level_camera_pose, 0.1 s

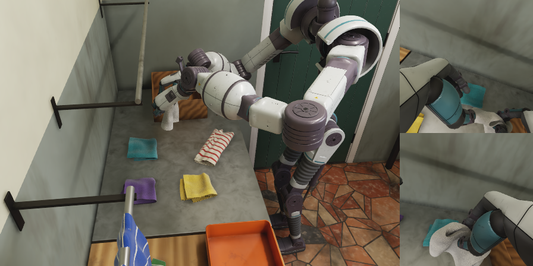R -157 866 1381, -15 97 -21, -97 -10 23, 8, tips 24 38 154, 32 66 155, 6 67 155. L -146 772 1227, -9 69 72, 81 -36 46, 40, tips 21 -27 153, 30 -88 154, 6 -88 154. Base. Camera 1913, 0 60 80, 100 1 0
R461716595485597479403490523008t500500500i500500500m500500500 L464693557491569572581464546040t500500500i500500500m500500500 B500500500

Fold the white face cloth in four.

R460719596482597485403485517000t500528490i497482492m501490495 L464693552490570570582466546040
